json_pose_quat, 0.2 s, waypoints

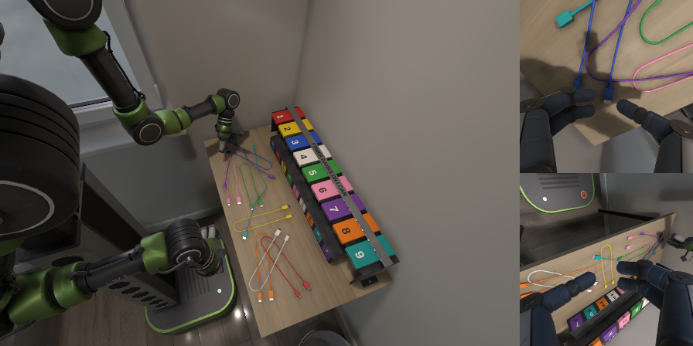R 230 -156 176, 24 53 -81, 0 84 54, 25, tips 0 -22 130, 12 21 130, -12 21 130. L 383 324 44, 8 4 -100, -65 -76 -9, 25, tips 0 21 129, 12 -21 130, -12 -21 130. Base. Camera 260 -436 910, 20 54 -82, 95 -33 1
{"right": {"position": [0.230, -0.156, 0.176], "rotation": [0.118, 0.035, 0.952, 0.281], "gripper": 0.025, "thumb": [0.000, -0.022, 0.130], "index": [0.012, 0.021, 0.130], "middle": [-0.012, 0.021, 0.130]}, "left": {"position": [0.383, 0.324, 0.044], "rotation": [0.034, -0.936, 0.348, -0.032], "gripper": 0.025, "thumb": [0.000, 0.021, 0.129], "index": [0.012, -0.021, 0.130], "middle": [-0.012, -0.021, 0.130]}, "base": [0.000, 0.000, 0.000]}

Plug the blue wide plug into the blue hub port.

{"left": {"position": [0.382, 0.324, 0.045]}}
